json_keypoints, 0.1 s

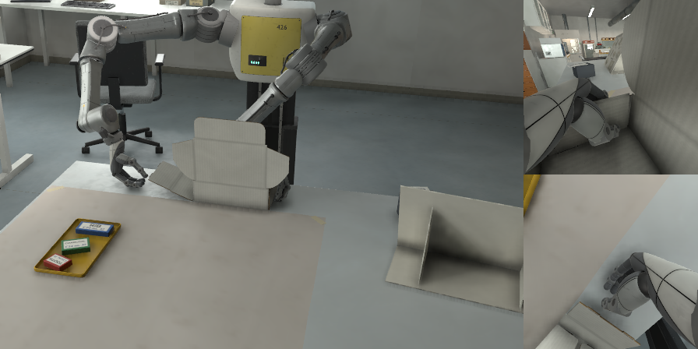R 569 -383 37, 14 88 -46, 4 -47 -88, 16, tips 16 35 134, 25 67 136, 7 68 136, -11 67 132. L 627 52 28, 60 10 -79, -18 -95 -25, 18, tips 16 -32 133, 26 -67 134, 6 -66 133, -11 -68 130. Base. Camera 2405 125 975, -90 -6 -44, -8 100 3
{"right": {"points": [551.7, -488.4, 91.6, 568.2, -374.6, 52.8, 569.5, -391.4, 20.8], "thumb": [15.9, 34.7, 134.3], "index": [24.9, 66.6, 135.7], "middle": [6.5, 67.5, 136.1], "ring": [-11.4, 67.0, 131.6]}, "left": {"points": [555.0, 40.3, 122.9, 624.0, 34.0, 23.2, 630.9, 70.1, 32.8], "thumb": [15.7, -32.2, 132.7], "index": [25.9, -66.6, 133.9], "middle": [6.4, -66.4, 132.8], "ring": [-10.9, -68.2, 129.9]}, "base": [0.0, 0.0, 0.000]}

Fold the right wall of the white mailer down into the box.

{"right": {"points": [550.4, -489.3, 79.5, 566.5, -372.6, 47.9, 567.8, -391.7, 8.4], "thumb": [15.7, 34.8, 134.2], "index": [24.9, 67.2, 135.3], "middle": [6.4, 83.2, 137.9]}, "left": {"points": [550.1, 32.1, 102.9, 630.8, 41.8, 13.6, 634.3, 66.2, 23.3], "thumb": [16.4, -37.8, 131.5], "index": [25.9, -67.1, 133.9], "middle": [6.4, -66.7, 132.8], "ring": [-10.9, -68.6, 129.9]}}
